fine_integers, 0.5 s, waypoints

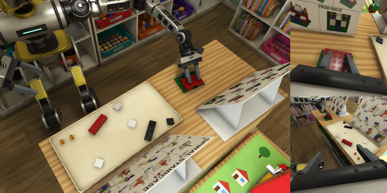R 362 -43 238, 31 76 -57, 95 -25 19, 110. L 488 615 52, 71 0 -71, 0 -100 0, 42. Camera 973 78 902, -48 27 -83, 44 90 4
36237,-4301,23850,-18756,-16000,-11408,11000,48796,61495,5187,-28981,34,-12051,4152

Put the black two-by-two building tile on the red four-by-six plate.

36224,-4288,23851,-18752,-16004,-11412,11000,49761,59763,7718,-29204,34,-11751,4551
